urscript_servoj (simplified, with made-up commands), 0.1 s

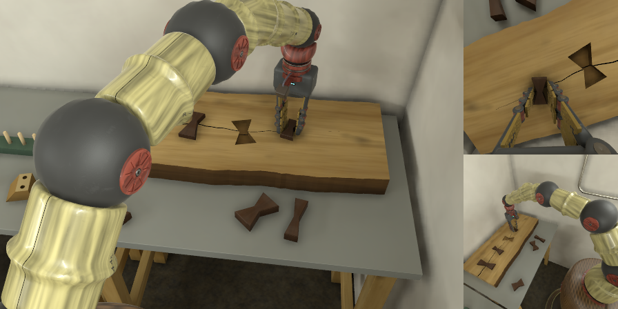R joints 26 43 36 42 0 59 -4, 717 -331 897, 0 0 -100, 38 93 0, 32. Torso joints 263. Base. Camera -141 -229 1692, 69 4 -73, 4 -100 -2
servoj([0.4509, 0.7580, 0.6279, 0.7259, 0.0015, 1.0251, -0.0619])
rq_move(194)
set_torso([0.263])
set_base([0.000, 0.000, 0.0000])

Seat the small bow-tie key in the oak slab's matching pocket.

servoj([0.4510, 0.7490, 0.6251, 0.7299, 0.0021, 1.0343, -0.0622])
rq_move(180)
